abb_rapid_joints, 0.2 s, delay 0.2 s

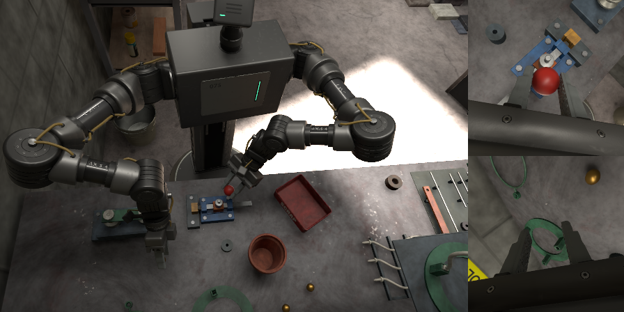R joints 117 44 -119 130 -69 -27 99, 535 -304 156, 57 -6 -82, -78 26 -56, 42. L joints 107 4 -106 135 -49 -31 -31, 372 -66 136, 26 -55 -79, -90 -43 0, 33. Torso joints 734. Base. Camera 724 -229 1080, -44 20 -88, 26 96 9
T_ROB_R: MoveAbsJ [116.9,44.1,-119.2,130.4,-69.3,-26.6,99.0], vmax, fine, tool0;
T_ROB_R: g_MoveTo 41.8;
T_ROB_L: MoveAbsJ [107.1,4.4,-106.4,134.6,-49.0,-31.4,-31.0], vmax, fine, tool0;
T_ROB_L: g_MoveTo 33.3;
Set_torso [733.5];
Set_base [0.0,0.0,0.0];

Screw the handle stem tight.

T_ROB_R: MoveAbsJ [116.9,44.2,-119.2,130.5,-69.3,-26.7,99.0], vmax, fine, tool0;
T_ROB_L: MoveAbsJ [106.5,3.3,-106.0,132.0,-48.8,-30.4,-32.2], vmax, fine, tool0;
T_ROB_L: g_MoveTo 0.3;
